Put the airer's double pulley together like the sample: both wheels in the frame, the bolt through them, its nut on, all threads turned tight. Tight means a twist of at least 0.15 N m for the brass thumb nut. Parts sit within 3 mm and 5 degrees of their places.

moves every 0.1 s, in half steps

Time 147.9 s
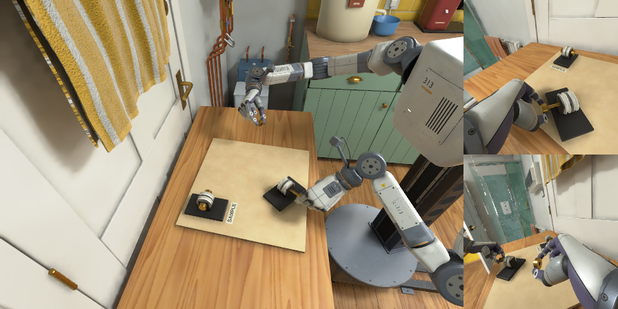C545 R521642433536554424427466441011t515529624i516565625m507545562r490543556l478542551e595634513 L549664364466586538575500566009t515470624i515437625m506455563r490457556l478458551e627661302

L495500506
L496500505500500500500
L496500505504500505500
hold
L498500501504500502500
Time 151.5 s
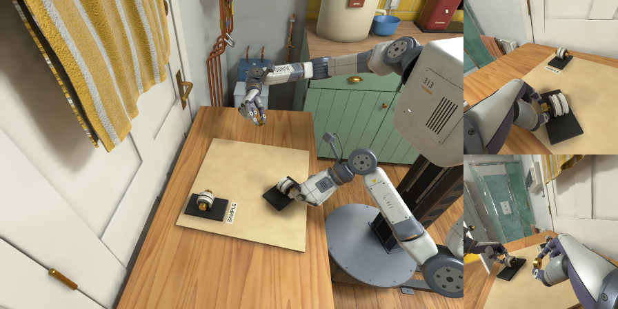C545 R521642433536554424427466441011t515529624i516565625m507545562r490543556l478542551e595634513 L545664369467586539575500566008t517469624i516436625m506455563r490457556l478458551e624662307

L502498496
hold
hold
hold
Lt502476491i503524491
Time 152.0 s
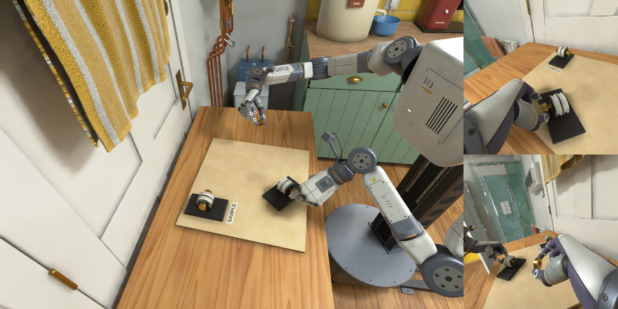C545 R521642433536553424427466441011t515529624i516565625m507545562r490543556l478542551e595634513 L546664368468587538575499566008t517469624i516436625m506455563r490457556l478458551e623662307

hold
L498500501504500505500
L495500504508500507500
L493500508506500505500
L493500510
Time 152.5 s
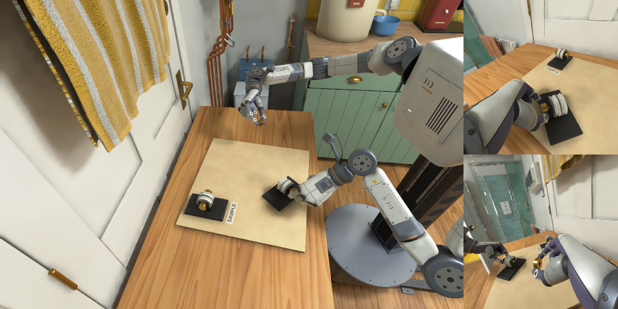C545 R521642433536554424427466441011t515529624i516565625m507545562r490543556l478542551e595634513 L544664369465584541575499566008t516469624i515436625m506455563r490457556l478458551e625663306

L493500510
L495498506498500497500
hold
hold
hold
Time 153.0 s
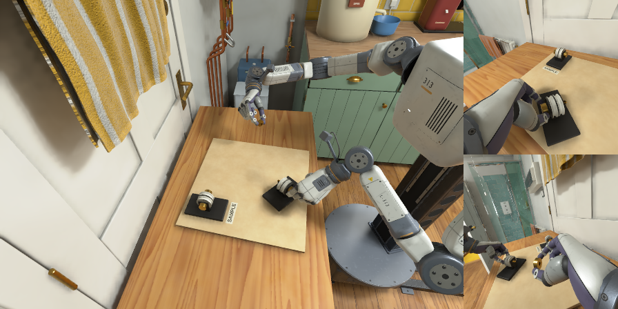C545 R521642433536553424427466441011t515529624i516565625m507545562r490543556l478542551e595634513 L544664370466585540575499566008t516469624i515436625m506455563r490457556l478458551e623663308

hold
R501500484t502508498
R504502465
R507516432
R510530407
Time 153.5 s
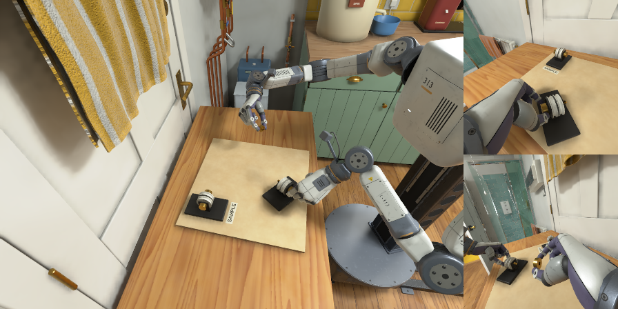C545 R522645423537554424427466441011t516529624i516565625m507545562r490543556l478542551e594636511 L544664370466585540575499566008t516469624i515436625m506455563r490457556l478458551e623662308

R514544392
R515548394i501492498e482532456
R518556397e484532455
R520558400t500510498i501491498
R522556413t500512497i501489497
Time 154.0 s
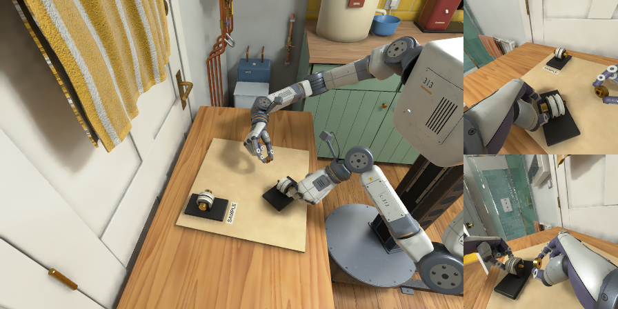C545 R526658397537553424427466441010t516530624i515565625m507545562r490543556l478542551e589645499 L544664370466585540575499566008t516469624i515436625m506455563r490457556l478458551e623663308

R523550430t501513496i502487496
R518538457t501515495i503484495
R512526476t500508498i501490498
R506512491t500506498i501492498
R503504498
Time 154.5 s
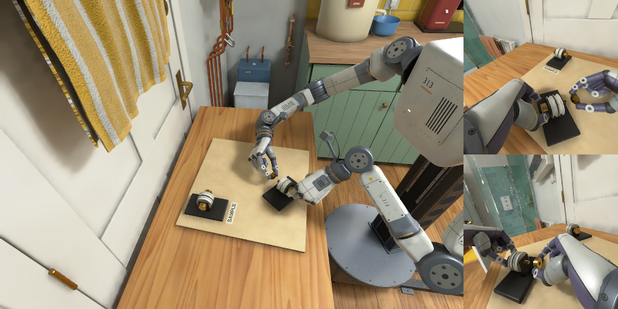C545 R529665388536553424427466441011t515530624i515565625m507545562r490543556l478542551e590650493 L544664370466585540575499566008t516469624i515436625m506455563r490457556l478458551e623663308

hold
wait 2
R502500499
R505500494
R508500491
R508498491
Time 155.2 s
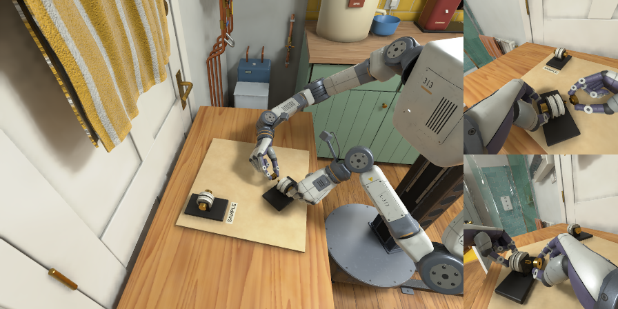C545 R530665387536553424427466441011t515529624i515565625m507545562r490543556l478542551e590651493 L544664370466585540575499566008t516469624i515436625m506455563r490457556l478458551e623663308

R508498491497502500500
R508498491
R508500491
R507500490
R507500490
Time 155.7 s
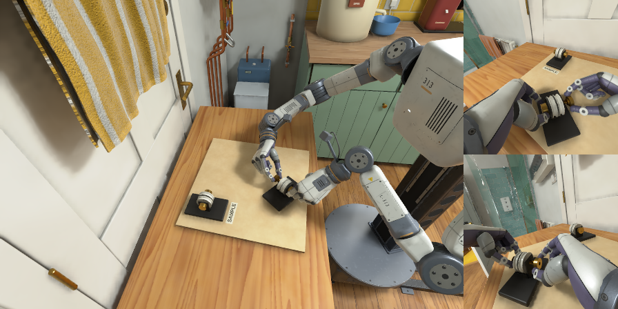C545 R532665385536553423426466442011t515529624i515565625m507545562r490543556l478542551e591651493 L544664370466585540575499566008t516469624i515436625m506455563r490457556l478458551e623663308

R507498490
R507498492
hold
hold
hold
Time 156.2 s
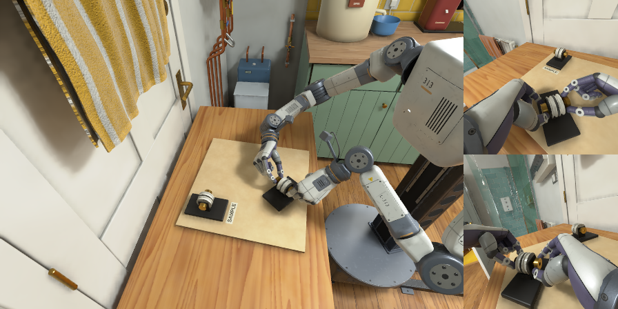C545 R533665384536552423426465442011t515530624i515565625m507545562r490543556l478542551e591652492 L544664370466585540575499566008t516469624i515436625m506455563r490457556l478458551e623663308

R500500500510500490500 L501500502493500508500t502479493i504522492
R499500498519500478500 L502500503488500514500t502480493i503520492
R498498497529500466500t500507498e448438507 L505500504481500522500t502482494i503519493
R495500496536500455500 L505500504478500527500i503518494
R495500496542500449500t501509498i501491498 L506502505474500532500t502483494e510500490
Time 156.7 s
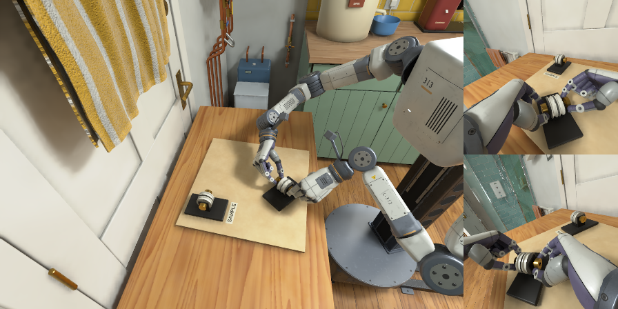C545 R533665383548556433422493438011t514529624i515564625m507545562r490543556l478542551e582641494 L544664370455584530574517565009t515469624i515436625m506455563r490457556l478458551e624663307

R495500496543500448500t502511497i502489497 L506502505474500532500i503517494
R494502495544500449500t501509498i501491498 L504502505474500532500t502484495
R494502495544500449500t501507499i501493498 L504504505474500532500
R496504495543500450500t501506499i501494499 L505504504474500532500
R496504495542500449500t501509498i501493498 L505504504474500532500e508500494
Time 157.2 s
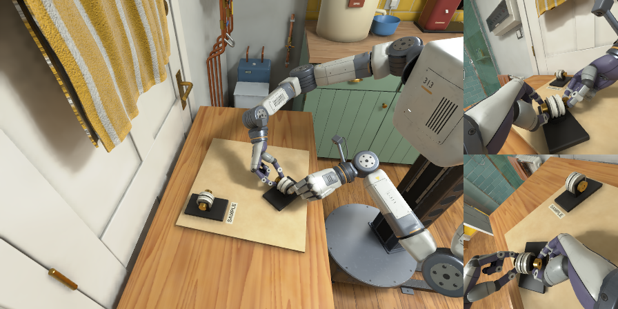C545 R532665383573550452431549447011t514529624i516564625m507545562r490543556l478542551e569629482 L544664371432573512565551557009t515469624i515436625m506455563r490457556l478458551e627664306

R496504495542500449500t501507498i500495498 L505506504474500532500t502485495
R498506497541500452500t501506499i500495499 L502506503476500531500t502489497i502513496
R499504498534498459500t500502500i500499500 L502506503479500526500t501496499i501504499
R499504498526498471500t500499500i500501500 L502502503486500518500t500501500i500499500
R500502500509500496500t500497500i500503500 L500500500500500500500t500503500i500497500
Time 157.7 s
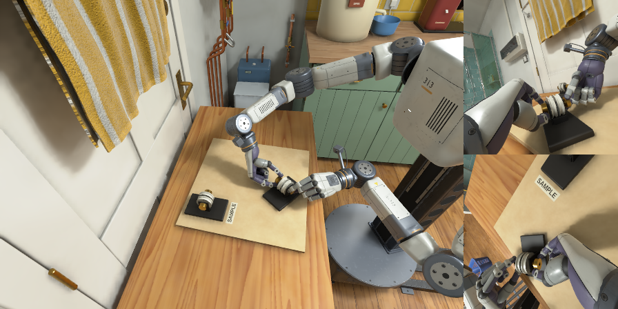C545 R532665383589531465458585467013t514527624i516565625m507545562r490543556l478542551e561623464 L544665371417556499550574545010t515470624i515434625m506455563r490457556l478458551e629664305

R503498500493504518500e504494535 L496496498516500481500e494498499
R504494505482504536500 L495494496532500463500
R504492505476504548500m500500501r500499501l500500501 L494492495541500452500t500502500m500501502r500501501l500501501
R505494504474504555500t501500500i500501500m500499505r500498504l501498503 L494494495545502446500m500501504r500501502e485494504
R506494501475504556500m500498507r500499503l501497504 L492494493545502446500l500500501e477490502
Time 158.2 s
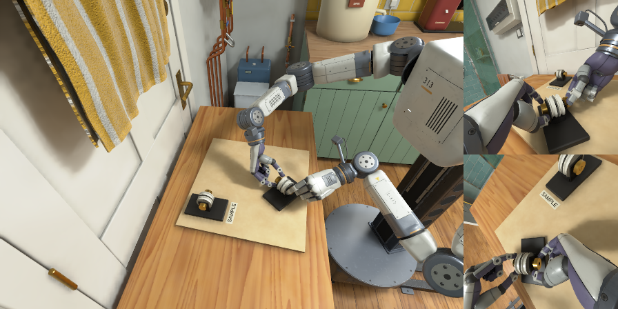C545 R532665383575551457434563459016t514525624i516567625m507545564r490542557l478541552e565624479 L544664371438577517568542560014t515473624i515432625m506456565r490458557l478459552e627664306

R507494502476504555500t501499500i500501500m500498508r500498506l500499504 L492496493546502445500m500501505r500500502l500500502e476490505
R507494502476502555500m500500506r500499504l500500503 L492498493546502445500m500501505r500502506l501502505e477492510
R507496502476500555500m500500504r500500504l500500503 L492500493545502446500t500501500m500500505r500502506l501501503e478492511
R507498502476498555500r500500502 L490500493544502445500m500500504
R507498502479496556500m500500502r500500502l500500502 L491502492545502444500r500500502l500500502
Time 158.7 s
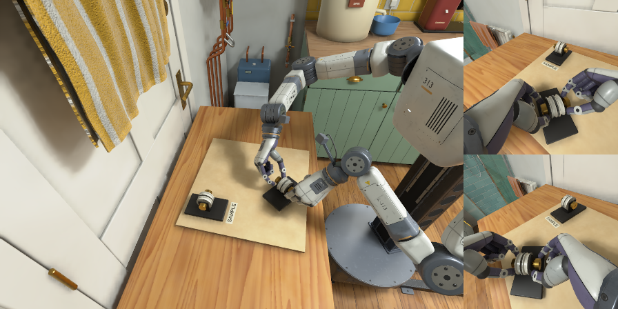C545 R533665383543571444414515452017t515524624i516569625m507543573r490541564l478540558e574627495 L543664370478583550575481564015t515474624i516432625m506457572r490460564l478460556e621662308

R507498502481496554500r500500502 L492504493546502445500m500500502r500500502
R507498502480496557500r500500502l501500501 L492506493546502445500r500500502
R507500502480494557500 L492506496545504446500l501500502e472488516
R507502502482492556500l501499501 L492508496545504446500e471476494
R507502502484490555500t500505500i499496500 L494510495543502448500t500497501i500505500e472466476
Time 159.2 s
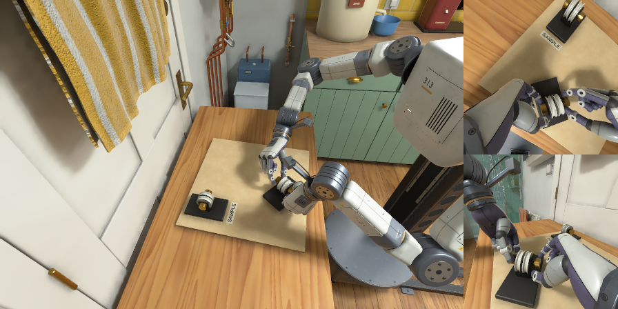C545 R533664383510574434422465449017t515525624i516569625m507543574r490541566l479539559e583633502 L543665370515559579553428544015t515474624i515432625m506457574r490460566l479461559e615659312

R506502501488492547500 L495508494538502454500e476472481
R503502500492494533500i500496500 L498504497526502468500t500496500i500505500e482478486
R500500500502496509500 L500500500505502494500t500499500i500505500e494482479
R497498500515498486500t501507498i502491498m500500498r500500498l500500498 L501496502483500518500t500494498i500506498
R495496496528500467500t501513496i502486496m500500497r500500497l500500497 L502494503467500540500t501487497i502512496m500500497r500500497l500500498
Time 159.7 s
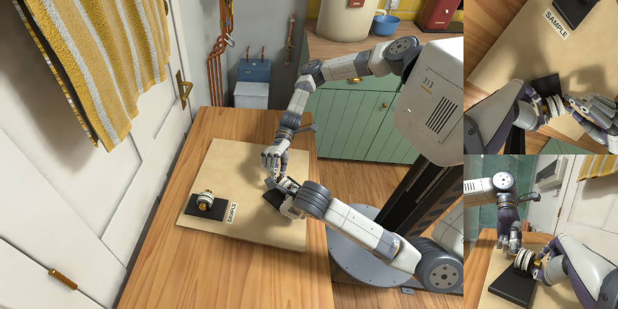C545 R533665384499574433433450446011t515529624i515565625m507543574r490541566l479539559e585634503 L542665370525544586539414532010t515472625i515437626m506457574r490460566l479460559e612654306

R492496493535500456500t501516495i502484495m500500497r500500497l501500497 L505492504458500551500t502482495i503516494
R492498493538500454500t501516495i502484495m500500497r500500497l501501497 L508492504455500556500m500500497r500500497l501500497
R492498493540500453500m500500497r500500497 L508494507452500556500t501483495i502517495m500500497r500500497
R494500495541500452500m500500497r500500497l500500498 L508494507452500556500m500500497r500500497l501499498
R492500493540500453500m500500497r500500497l500500498 L508496507454500555500m500500497r500500497l500500498
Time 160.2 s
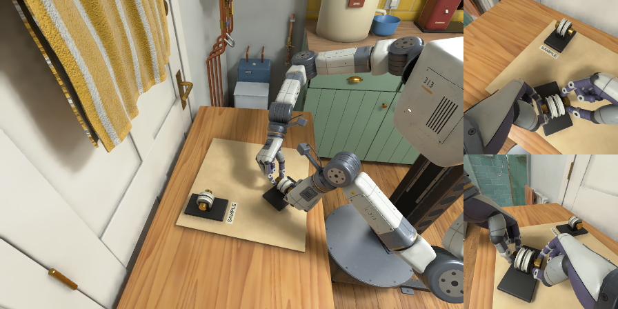C545 R533665383531586459422499437009t515530624i515564625m507544569r490540561l479540555e571621494 L543664370495579561571459558008t516470624i515437626m506457569r490460561l479460556e616653301

R492502493540500453500 L508498507455500556500
R492502493540500453500m500500497r500501497l500501498 L508500507455500556500i503516494m500500497r500499497l500500498
R494504495540500453500 L508502507455500556500
R492506493540498453500m500500497l500501498 L508502507453500558500m500500497r500499498l500499498
R492506493540498453500m500501498r499501499 L508504507453500558500
